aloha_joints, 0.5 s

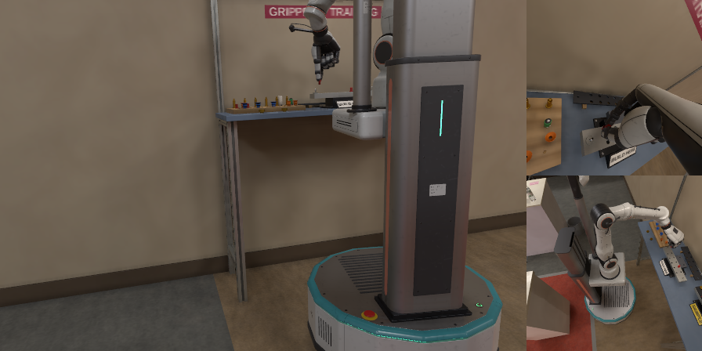R joints -27 -4 120 -59 57 68, 552 133 996, 3 -1 -100, 86 -50 3, 0, tips 31 53 178, 31 80 176, 8 57 91, -14 53 83, -30 53 78. Torso joints 456. Base. Camera -1203 552 934, 97 -7 -21, -9 -100 -5
[-0.472, -0.062, 2.099, -1.034, 0.993, 1.187, 0.00, 0.031, 0.053, 0.178, 0.031, 0.080, 0.176, 0.008, 0.057, 0.091, -0.014, 0.053, 0.083, -0.030, 0.053, 0.078, 0.456, 0.000, 0.000, 0.000]

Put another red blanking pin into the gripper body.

[-0.221, -0.174, 2.226, -0.948, 0.806, 1.030, 0.00, 0.033, 0.077, 0.169, 0.029, 0.062, 0.169, 0.008, 0.057, 0.091, -0.014, 0.053, 0.084, -0.029, 0.053, 0.078, 0.456, 0.000, 0.000, 0.000]
